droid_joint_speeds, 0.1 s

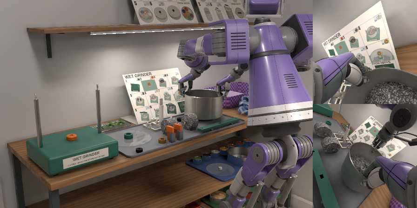R joints 73 47 -72 107 57 -51 12, 482 -91 136, 0 0 -100, 68 73 0, 0, tips 16 42 124, 24 55 125, 9 55 125, -10 40 63. L joints 101 6 -107 57 54 -79 109, 629 70 137, 0 0 -100, -69 -73 0, 0, tips 15 -39 124, 24 -54 126, 6 -54 125, -10 -40 66. Torso joints 478. Base. Camera -1169 967 610, 90 -36 -26, -37 -93 0

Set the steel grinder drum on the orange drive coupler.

[0.17, 0.11, 0.09, 0.25, 0.16, -0.23, 0.09, 1.00, 0.000, 0.000, 0.000, 0.000, 0.000, 0.000, 0.000, 0.000, 0.000, 0.000, 0.000, 0.000, 0.33, 0.10, -0.14, 0.37, 0.28, -0.14, 0.12, 1.00, 0.010, -0.075, -0.051, -0.011, 0.039, -0.025, -0.004, 0.039, -0.025, 0.000, 0.000, 0.000, 0.003, 0.000, 0.000, 0.00]
